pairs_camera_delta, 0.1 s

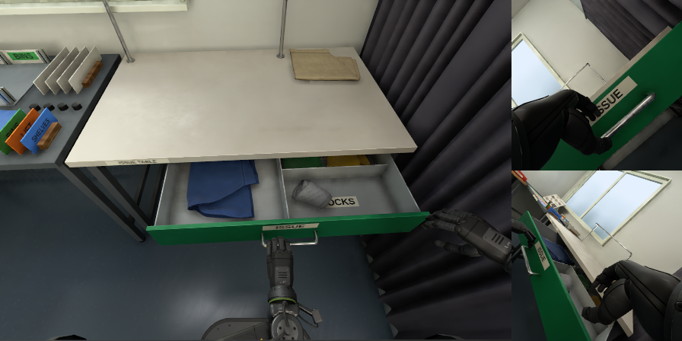R 392 139 513, -27 18 95, -55 -83 0, 34, tips 13 16 104, 17 63 106, 3 63 105, -10 63 102, -23 64 92. L 74 221 640, 1 -11 99, -1 99 11, 38, tips 13 -14 104, 17 -64 105, 3 -65 105, -11 -66 102, -23 -67 92. Base. Head 0 53. Camera 1354, 0 -60 -80

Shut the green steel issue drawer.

R: position x=+0 y=+0 z=+0 rotation rx=-0.1 ry=+0.0 rz=+0.0 grip=-1 thumb thumb_x=+0 thumb_y=+0 thumb_z=+1 middle middle_x=+0 middle_y=+0 middle_z=+1 little little_x=+0 little_y=+0 little_z=+0 | L: position x=+8 y=-2 z=+16 rotation rx=-0.1 ry=-0.4 rz=-0.6 grip=-1 thumb thumb_x=+0 thumb_y=+0 thumb_z=+0 middle middle_x=+0 middle_y=+0 middle_z=+0 ring ring_x=+0 ring_y=+0 ring_z=+0 little little_x=+0 little_y=+0 little_z=+0 | base forward=+0 left=+0 turn_left=+0.0
